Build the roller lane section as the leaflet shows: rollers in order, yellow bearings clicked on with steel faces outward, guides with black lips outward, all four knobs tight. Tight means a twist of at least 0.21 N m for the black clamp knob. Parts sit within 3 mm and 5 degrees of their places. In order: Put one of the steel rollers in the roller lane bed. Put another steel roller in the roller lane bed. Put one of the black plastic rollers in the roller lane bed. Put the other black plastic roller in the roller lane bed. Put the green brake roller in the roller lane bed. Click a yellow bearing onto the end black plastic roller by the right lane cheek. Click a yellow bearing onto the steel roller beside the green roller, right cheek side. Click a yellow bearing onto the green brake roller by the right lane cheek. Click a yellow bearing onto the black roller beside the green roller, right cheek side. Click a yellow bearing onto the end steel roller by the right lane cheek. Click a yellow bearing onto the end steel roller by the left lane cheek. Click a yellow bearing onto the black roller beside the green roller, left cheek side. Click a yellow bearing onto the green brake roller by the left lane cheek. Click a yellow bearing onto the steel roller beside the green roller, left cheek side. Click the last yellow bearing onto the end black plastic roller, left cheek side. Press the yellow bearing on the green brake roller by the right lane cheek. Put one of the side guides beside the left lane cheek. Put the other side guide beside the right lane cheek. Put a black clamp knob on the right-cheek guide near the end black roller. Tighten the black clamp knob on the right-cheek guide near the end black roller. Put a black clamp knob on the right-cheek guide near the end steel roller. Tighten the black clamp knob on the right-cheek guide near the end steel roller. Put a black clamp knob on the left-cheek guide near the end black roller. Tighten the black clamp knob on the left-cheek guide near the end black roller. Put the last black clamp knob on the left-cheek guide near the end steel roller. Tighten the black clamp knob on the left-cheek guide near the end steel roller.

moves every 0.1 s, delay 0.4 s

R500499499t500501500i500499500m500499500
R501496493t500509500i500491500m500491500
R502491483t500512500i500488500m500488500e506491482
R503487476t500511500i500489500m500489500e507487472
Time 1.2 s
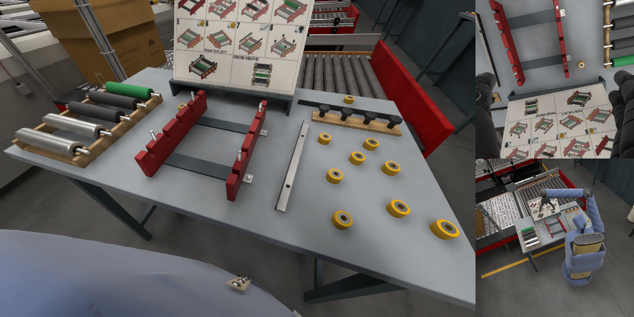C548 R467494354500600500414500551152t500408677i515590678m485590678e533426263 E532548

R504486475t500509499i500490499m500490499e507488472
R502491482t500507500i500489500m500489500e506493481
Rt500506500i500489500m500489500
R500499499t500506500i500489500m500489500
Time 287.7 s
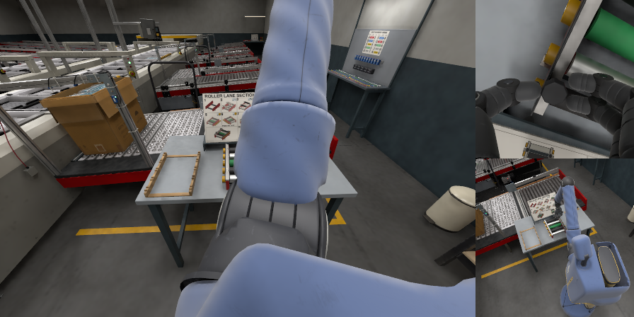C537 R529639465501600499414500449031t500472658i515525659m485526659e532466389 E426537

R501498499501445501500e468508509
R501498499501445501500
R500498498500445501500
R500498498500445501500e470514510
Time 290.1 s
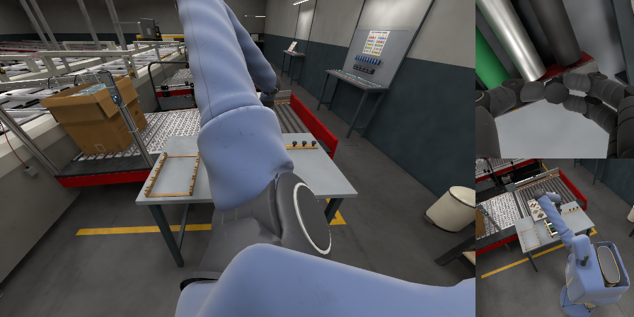C537 R528639464500600500542500591020t500478658i515519658m485521659e469484398 E426537

R501498499500553500500m500485493
R501498499500554500500
R501498499500555499500e530491499
R501499498500555499500
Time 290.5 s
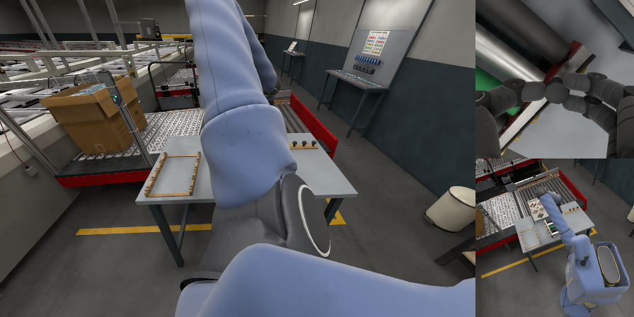C537 R528639464500600500583500556018t500479658i515519659m485520659e475479397 E426537

R500499498501554499500
R501499498501555499500e532495500
R501499498501554500500
R500499498500555500500e533499501
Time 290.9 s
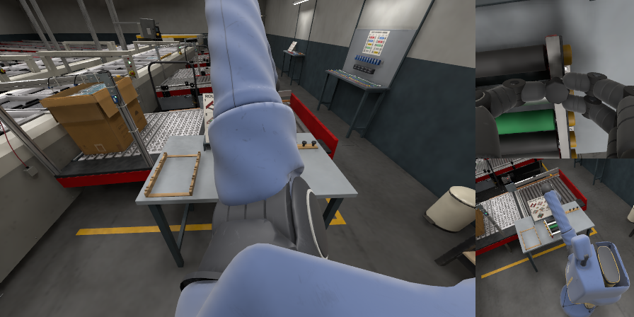C537 R528639465500600499598500480018t500479658i515519659m485520659e487472395 E426537

R500499497500554499500
R500500497500555499500
R500500497500555499500
R500500497500555499500e534505501
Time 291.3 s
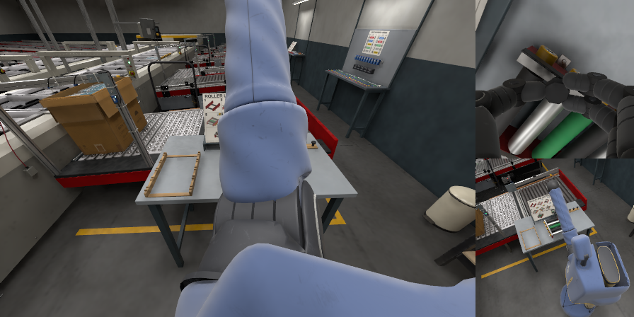C537 R528639465500600500552500415018t500479658i515519659m485520659e501467393 E426537

R499500497500555499500
R498500497501554499500e532507501
R498500497501554500500
R498500497500554500500e532511502
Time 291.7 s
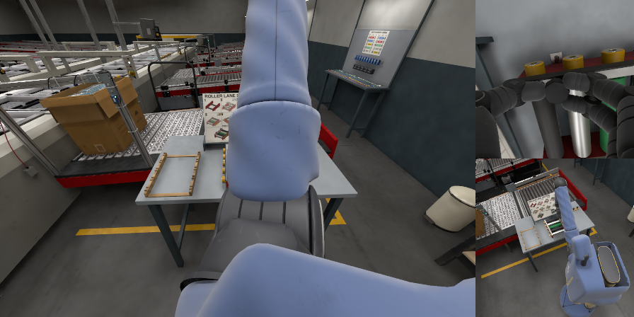C537 R529639465500600499484500401018t500479658i515518659m485520659e515465391 E426537

R498500497500550499500
R497500497500542499500
R497500497500536500500
R497500498500534500500e517512505
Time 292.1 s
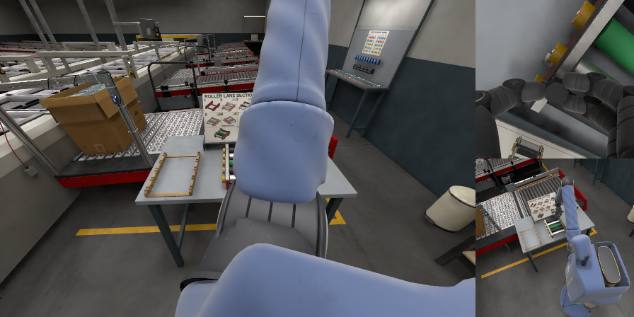C537 R529639465500600500412500453018t500479658i515518659m485520659e530466389 E426537

R497500498500526499500
R497500498500513499500i500491496
hold
hold
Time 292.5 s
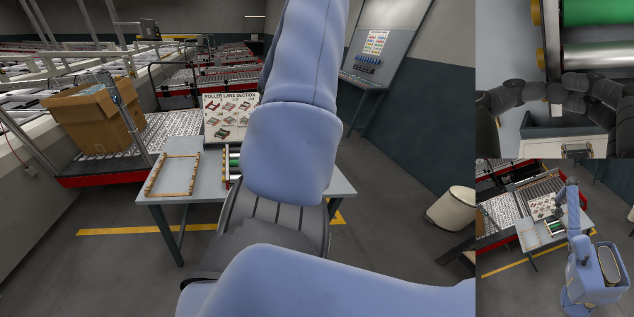C537 R529639465500600500401500512017t500479658i515517658m485520659e541468388 E426537

R500499499500500500500
hold
hold
hold
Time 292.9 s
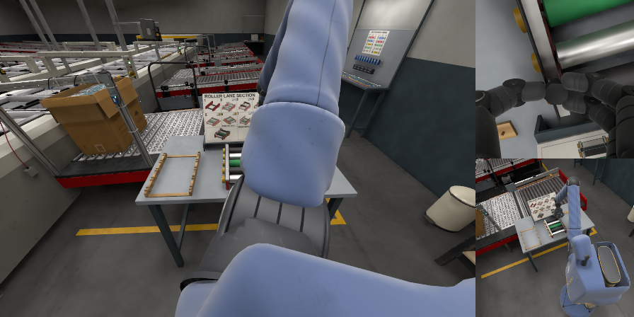C537 R529639465500600500404500528017t500479658i515516658m485520659e544469388 E426537

R500498499500500500500
hold
hold
hold
R500499499i500492496
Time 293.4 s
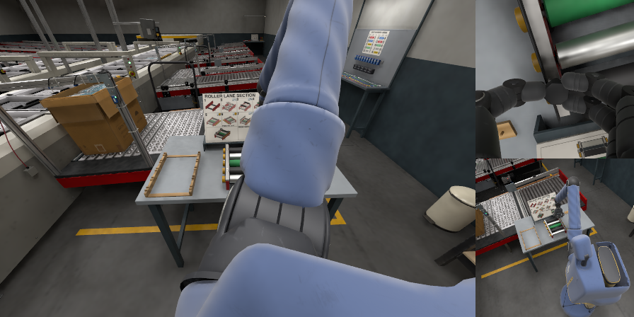C537 R529639465500600500404500527017t500479658i515517658m485520659e544469388 E426537

R499499499500503500500t500508496i500496498m500493497
R498500499500505500500t500499500i500499500m500499500
R498500499t500498500i500502500m500501500
Rt500498500i500503500m500503500
R499499499t500497500i500505500m500504500
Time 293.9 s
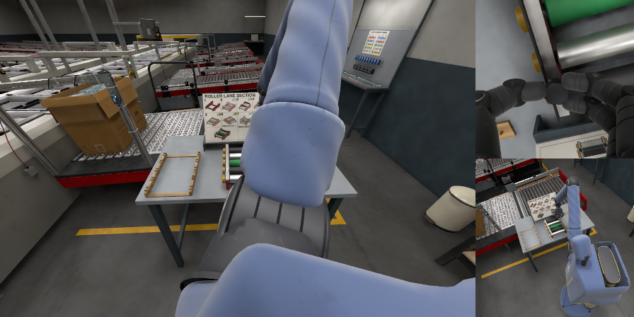C537 R529639464500600499404500526017t500479658i515517659m485520659e544469388 E426537

R499498499500501500500t500494501i500510501m500508501
R500497499t500494501i500509501m500506500
R500496499t500495501m500504500
Rt500499500m500501500
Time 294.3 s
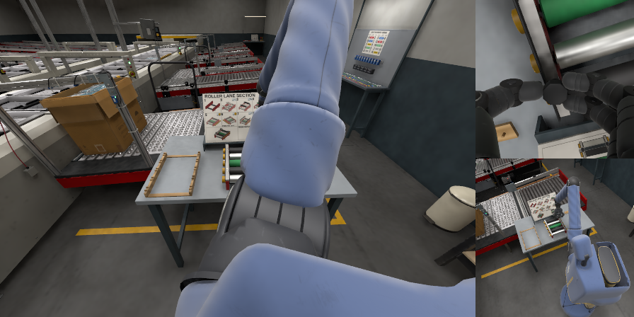C537 R529639465500600499405500530022t500475658i515519659m485522659e545469388 E426537

hold
hold
Rt500501500
R501497499t500499500i500502501m500502501
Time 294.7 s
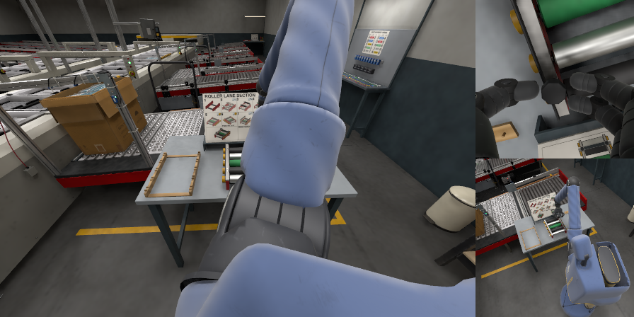C537 R528638465500600499405500531036t500469659i515528660m485528660e545469387 E426537

R502486499500497500500
R505477501500492500500m500502500
R520480510501479500500i500501500
R536491520501467500500e486506510
R543499525500460501500e484514517
R542502525500459501500
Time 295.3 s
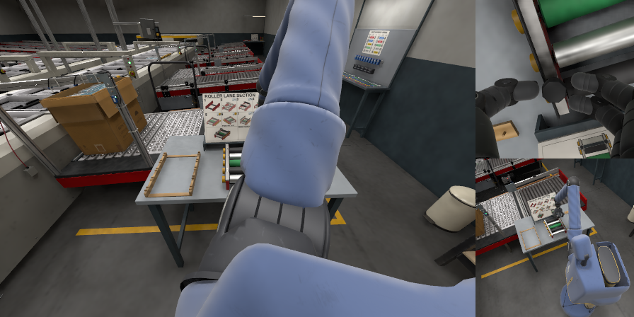C537 R529636464500600499404500529037t500469659i515529660m485529660e544467386 E426537

R540502523500458500500
R538501520501459500500
R537500519501459500500
R537500520501459500500
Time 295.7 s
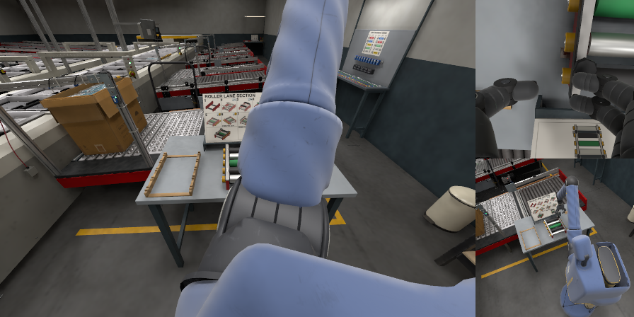C537 R541632473500600500401500486039t500469659i515530660m485530660e539466388 E426537

R537502521501458500500e494530524
R538504521501458501500e497534524
R538506521501459501500
R538510521501459500500
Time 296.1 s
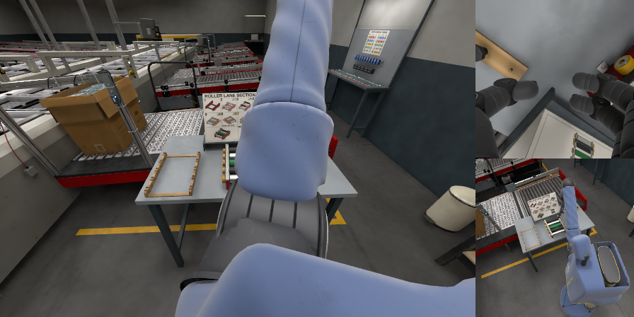C537 R557633482500600499427499431039t500469659i515530660m485530660e534472393 E426537

R536518520501459500500
R532526517501461500500
R522528511501470501500
R512524505501481500500
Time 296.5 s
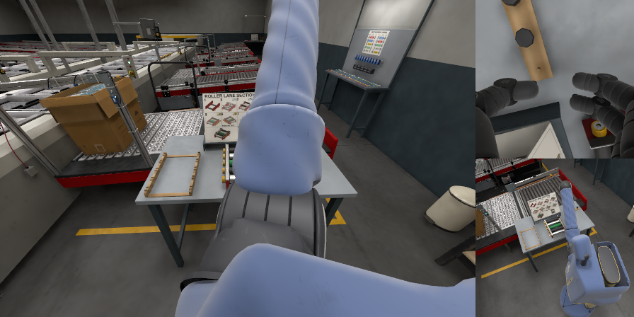C537 R573635492500600499481499402039t500469659i515530660m485530660e532484402 E426537

R504513501501491500500
R500502499
R500497499501500500500
hold
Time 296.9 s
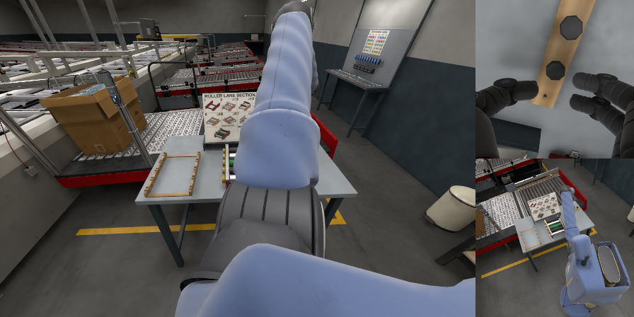C537 R586645500500600499536499407039t500469659i515530660m485530660e535501410 E426537

R500500499t500501500
R500504499500503500500t500503499i500498499m500498499
R500508499501506500500t500501500i500499500m500498500
R500513499501507500500t500502499i500498499
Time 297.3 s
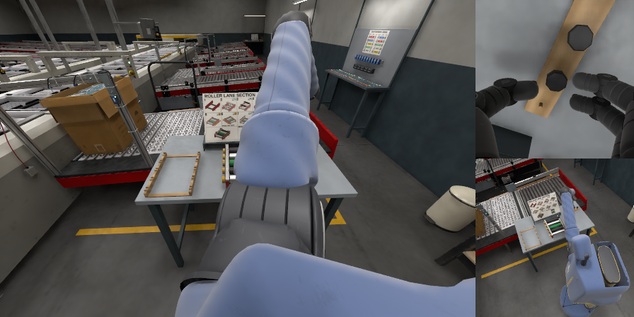C537 R587649501500600500543500410039t500469659i515530660m485530660e535504411 E426537

R501515499500506499500t500504498i500496499m500497499
R501510499t500499500i500499500m500500501
Ri500500501
Rm500501501
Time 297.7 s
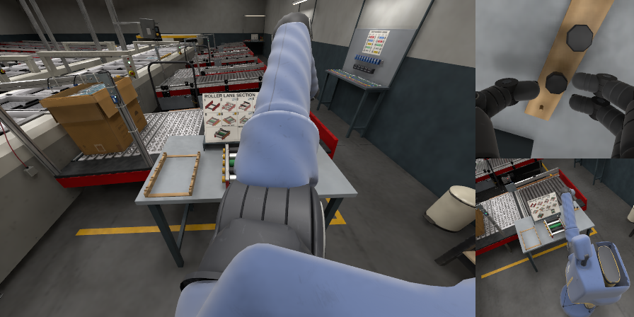C537 R587651501500600500539500408036t500471658i515529660m485529659e536505412 E426537

Rt500503501i500496501m500496500
Rt500512501i500489500m500488500
Rt500505499i500496499m500496499
Rt500501500i500497500m500498500
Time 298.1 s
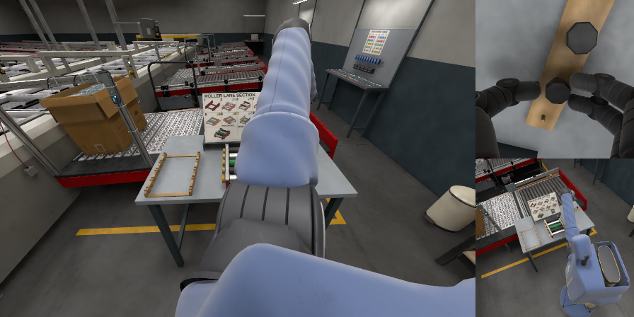C537 R587656501500600500535500406034t500471658i515527660m485528660e537508412 E426537

Rt500499499i500497499m500497499
Rt500507496i500491497m500491497
Rt500514492i500486494m500486494
Rt500516491i500486493m500486493
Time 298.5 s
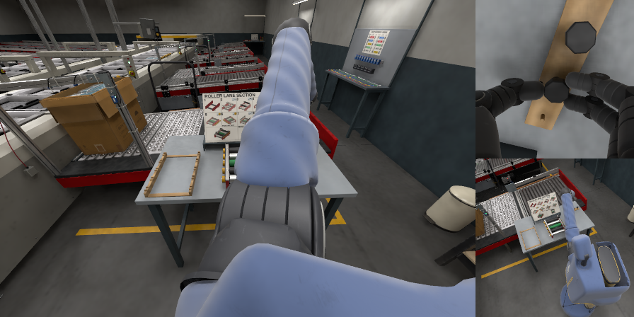C537 R587656501501600500535500406022t500477659i515521661m485522661e537508413 E426537

Rt500516491i500486493m500485493
Rt500516492i500486493
hold
hold
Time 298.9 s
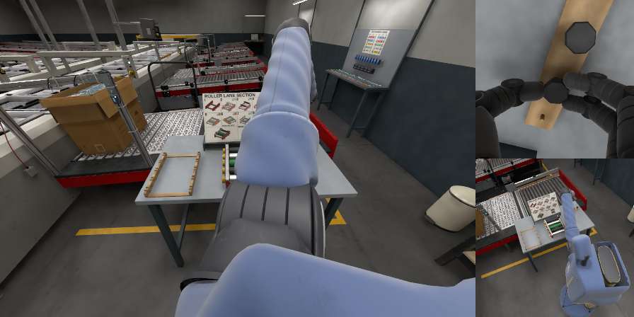C537 R587656501501600500535500406019t500478657i515519659m485519659e537508413 E426537

R499487498501499501500
R496477494501496501500
R485475478500489500500
R474482460500481500500
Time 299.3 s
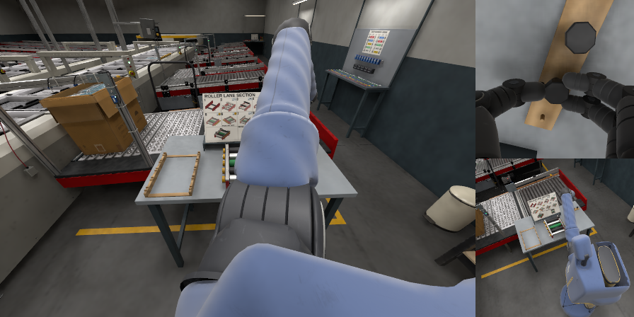C537 R587656501501600500535500406017t500479657i515518659m485519659e537508413 E426537

R468485451500476500500
R465487448499473501500
R464488447499471501500e454481494
R464488447499470501500e451484494
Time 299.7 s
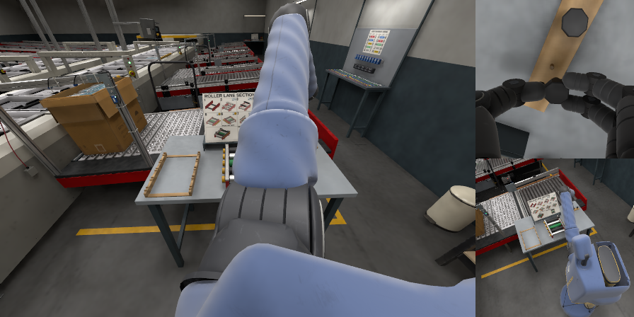C537 R583648495500600501545501411017t500479657i515518659m485519659e532500410 E426537

R464488447498469500500
R465487447498469500500
R464488447498469501500
R465488447499469501500
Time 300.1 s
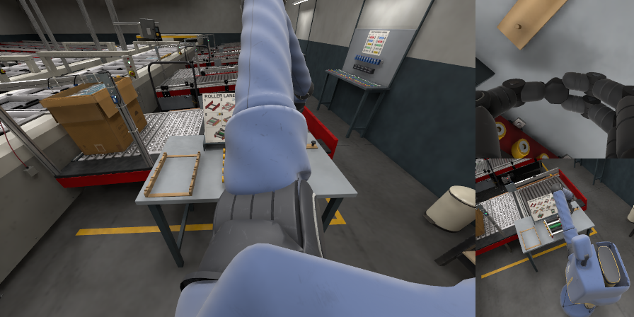C537 R568643473500600502577501436017t500479657i515518659m485519659e512486406 E426537

R465488447499469501500e457492485
R464488447498470501500e457493484
R464488447498472501500e459493482
R467489450499475501500e464492481
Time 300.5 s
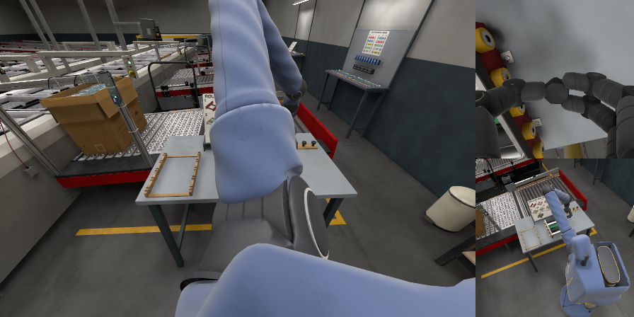C537 R553639451500600501597500477017t500479657i515518659m485519659e490478400 E426537

R478493465499484501500e478496488
R490497483499492501500
R497500493
R498500495499498501500
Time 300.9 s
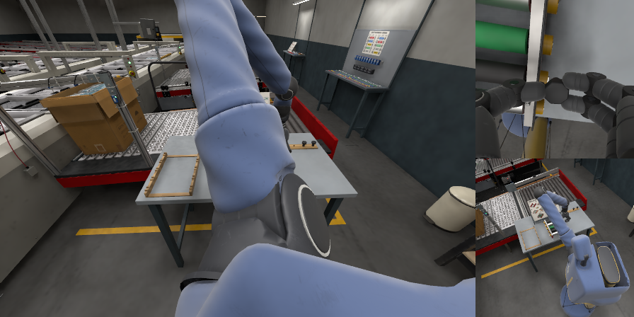C537 R538634428500600501598500520017t500479657i515518659m485519659e469472390 E426537

R497499494499498500500e482519507
R497498493499498500500e463538513
R496498494500498500500e458549516
R497499495500498501500e465548515
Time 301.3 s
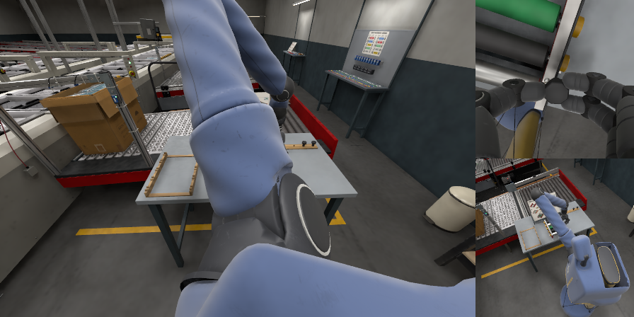C537 R533633421500600500595500531017t500479657i515518659m485519659e463471386 E426537

R500499495e481535512
R502499497e496515507
Re503503504
hold
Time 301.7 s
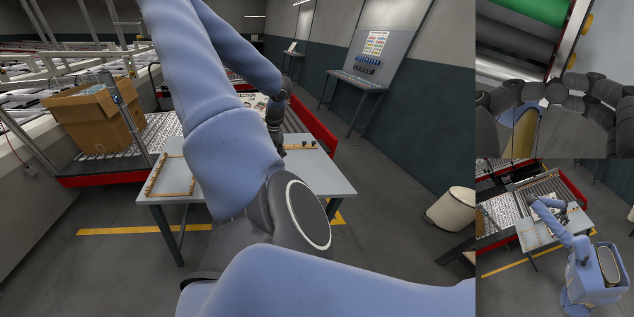C537 R532634419500600499594500534017t500479657i515518659m485519659e449483389 E426537

hold
R499501499501499500500e497506503
R499503498e494513505
R499503498501497500500e497510504
